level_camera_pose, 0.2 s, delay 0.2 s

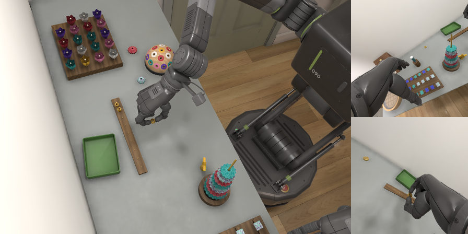R 11 836 429, 2 99 -14, -92 -4 -39, 4, tips 17 33 106, 18 60 108, 7 43 69, -10 41 61, -22 40 56. L 364 685 118, -3 100 8, 92 0 39, 96, tips 15 12 123, 21 -106 124, 4 -106 125, -13 -107 122, -28 -104 102. Camera 978, 8 88 47, 100 -9 0
R503709357502599486408496461004t500500500i500500500m500500500r500500500l500500500 L591671279497600508592500539096t500500500i500500500m500500500r500500500l500500500

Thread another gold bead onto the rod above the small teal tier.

R520693344502599486408496461001t500501499i500497499
